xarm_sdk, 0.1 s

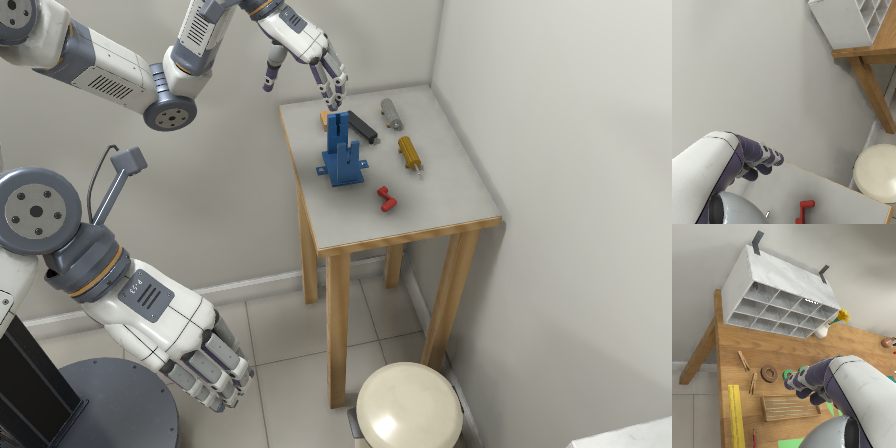R 518 -47 339, 0 0 -100, 100 0 0, 96, tips 15 -12 123, 21 106 124, 4 106 125, -13 107 122, -28 104 102. L 419 437 308, 0 0 -100, -100 0 0, 96, tips 15 12 123, 21 -106 124, 4 -106 125, -13 -107 122, -28 -104 102. Camera 765 -265 886, -25 61 -76, 93 38 1
right.set_servo_cartesian([518.5, -46.8, 338.5, -180.0, 0.0, 90.0])
right.set_gripper_position(850)
right.move_thumb(14.9, -12.0, 123.1)
right.move_index(21.1, 105.6, 124.2)
right.move_middle(3.9, 106.3, 125.3)
right.move_ring(-12.5, 106.7, 121.6)
right.move_little(-28.1, 104.3, 102.2)
left.set_servo_cartesian([418.8, 436.5, 308.4, -180.0, 0.0, -90.0])
left.set_gripper_position(850)
left.move_thumb(15.0, 12.0, 123.1)
left.move_index(21.1, -105.6, 124.2)
left.move_middle(4.0, -106.2, 125.3)
left.move_ring(-12.6, -106.9, 121.5)
left.move_little(-28.2, -104.4, 102.2)

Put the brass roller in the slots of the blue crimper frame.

right.set_servo_cartesian([518.6, -47.6, 338.5, -180.0, 0.0, 89.9])
left.set_servo_cartesian([423.4, 444.2, 302.4, -180.0, 0.0, -88.0])
left.move_thumb(15.0, 7.0, 124.1)
left.move_index(21.1, -100.6, 125.2)
left.move_middle(4.0, -100.2, 125.3)
left.move_ring(-12.6, -100.9, 121.5)
left.move_little(-28.2, -100.4, 104.2)
